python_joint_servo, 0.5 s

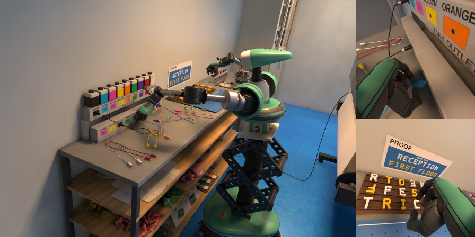R joints 47 84 -12 127 64 -83 65, 490 -339 228, 24 11 -96, 89 -42 17, 12, tips 17 28 107, 17 66 108, 6 43 75, -10 41 66, -22 39 60. L joints 109 42 -114 76 59 -84 138, 659 361 37, 35 1 -94, 3 -100 0, 0, tips 17 -36 106, 18 -58 108, 7 -45 63, -10 -42 56, -22 -42 51. Torso joints 206. Base. Camera -279 1702 756, 41 -83 -39, -88 -47 9
right.servo_j([0.825, 1.460, -0.206, 2.221, 1.117, -1.445, 1.132])
right.gripper.move(0.012)
right.move_thumb(0.017, 0.028, 0.107)
right.move_index(0.017, 0.066, 0.108)
right.move_middle(0.006, 0.043, 0.075)
right.move_ring(-0.010, 0.041, 0.066)
right.move_little(-0.022, 0.039, 0.060)
left.servo_j([1.896, 0.729, -1.981, 1.329, 1.037, -1.467, 2.409])
left.gripper.move(0.000)
left.move_thumb(0.017, -0.036, 0.106)
left.move_index(0.018, -0.058, 0.108)
left.move_middle(0.007, -0.045, 0.063)
left.move_ring(-0.010, -0.042, 0.056)
left.move_little(-0.022, -0.042, 0.051)
torso.move(0.206)
base.move(0.000, 0.000, 0.000)

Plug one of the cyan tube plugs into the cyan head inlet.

right.servo_j([0.833, 1.445, -0.213, 2.215, 1.108, -1.454, 1.126])
right.move_index(0.017, 0.067, 0.108)
right.move_little(-0.021, 0.039, 0.060)
left.servo_j([1.879, 0.684, -1.971, 1.260, 1.049, -1.469, 2.401])
left.move_thumb(0.022, -0.062, 0.087)
left.move_index(0.024, -0.032, 0.088)
left.move_middle(0.007, -0.045, 0.064)
left.move_little(-0.021, -0.042, 0.052)
base.move(0.000, 0.000, 0.001)
